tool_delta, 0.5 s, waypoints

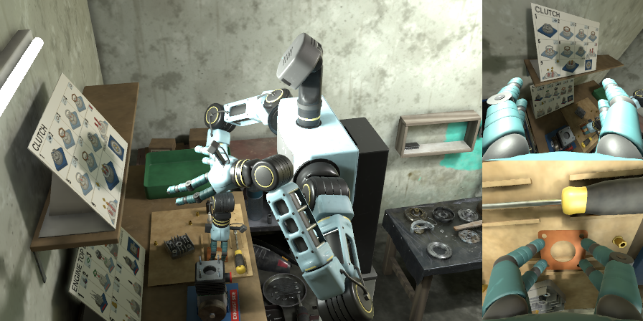R -124 1276 1344, -14 99 -1, 5 -1 -100, 51, tips 19 -33 131, 19 34 131, -19 34 131, -19 -33 131. L -136 665 954, -82 32 47, 41 -23 88, 112, tips 19 66 131, 19 -66 131, -19 -66 131, -19 66 131. Base. Camera 1305, -2 55 83, 100 3 0

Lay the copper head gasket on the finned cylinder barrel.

R498500486500500500485t500513498i500482496m500482496r500519496 L500500500500500500500 B500500500
